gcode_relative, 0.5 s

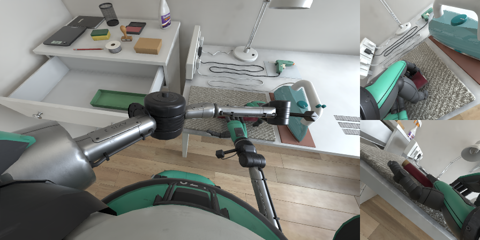R 424 -158 -23, 47 9 -88, 86 18 48, 95, tips 118 39 41, 26 145 95, 4 154 102, -18 145 97, -40 125 83. L 457 -273 37, -3 -11 -99, -100 4 3, 44, tips 15 -17 124, 21 -76 125, 4 -76 125, -12 -76 122, -28 -79 109. Base. Camera 126 12 533, 48 10 -87, 17 -99 -2

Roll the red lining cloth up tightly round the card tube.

T1 G91 G1 X-11.0 Y0.2 Z0.2 A0.0 B0.0 C0.0 S93.9
T2 G91 G1 X-6.1 Y-0.2 Z-0.2 A0.0 B0.0 C0.0 S43.3
